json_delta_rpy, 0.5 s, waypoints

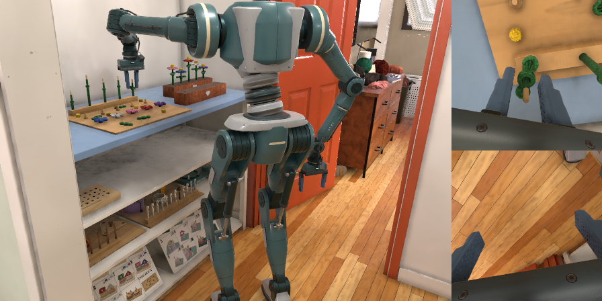R 107 -340 502, 0 0 -100, -1 100 0, 110. L 541 400 941, 0 1 -100, -22 98 1, 30. Base. Camera -1232 600 1283, 87 -33 -36, -35 -94 1

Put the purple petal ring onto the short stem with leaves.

{"right": {"position": {"x": -0.1, "y": 0.0, "z": 0.0}}, "left": {"position": {"x": -4.4, "y": -3.2, "z": 19.2}, "rotation": {"roll": 0.0, "pitch": 0.0, "yaw": 4.7}}, "base": {"forward": -0.1, "left": 0.0, "turn_left": 0.0}}
